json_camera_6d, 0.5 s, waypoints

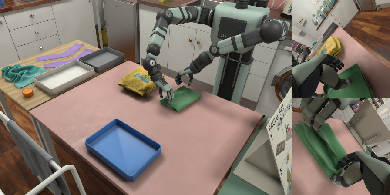R 102 2 1183, 0 80 60, 81 35 -48, 36, tips 12 15 104, 18 64 105, 3 64 105, -11 64 102. L 213 -80 1242, 1 81 59, 87 28 -41, 39, tips 12 -14 104, 18 -65 105, 3 -65 105, -11 -66 102. Base. Camera 1534, 0 -81 -59
{"right": {"position": [0.102, 0.002, 1.183], "rotation": [0.592, -0.483, 0.645, 0.806, 0.351, -0.477], "gripper": 0.036, "thumb": [0.012, 0.015, 0.104], "index": [0.018, 0.064, 0.105], "middle": [0.003, 0.064, 0.105], "ring": [-0.011, 0.064, 0.102]}, "left": {"position": [0.213, -0.080, 1.242], "rotation": [0.495, -0.517, 0.698, 0.869, 0.281, -0.408], "gripper": 0.039, "thumb": [0.012, -0.014, 0.104], "index": [0.018, -0.065, 0.105], "middle": [0.003, -0.065, 0.105], "ring": [-0.011, -0.066, 0.102]}, "base": [0.000, 0.000, 0.000]}

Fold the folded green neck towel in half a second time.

{"right": {"position": [0.094, -0.001, 1.187], "rotation": [0.592, -0.484, 0.645, 0.806, 0.352, -0.476], "gripper": 0.036, "thumb": [0.012, 0.016, 0.104], "index": [0.017, 0.063, 0.105], "middle": [0.003, 0.063, 0.105], "ring": [-0.011, 0.063, 0.102]}, "left": {"position": [0.213, -0.080, 1.241], "rotation": [0.495, -0.522, 0.695, 0.869, 0.289, -0.402], "gripper": 0.039, "thumb": [0.012, -0.013, 0.104], "index": [0.018, -0.066, 0.105], "middle": [0.003, -0.065, 0.105], "ring": [-0.011, -0.067, 0.102]}, "base": [0.000, 0.000, 0.000]}
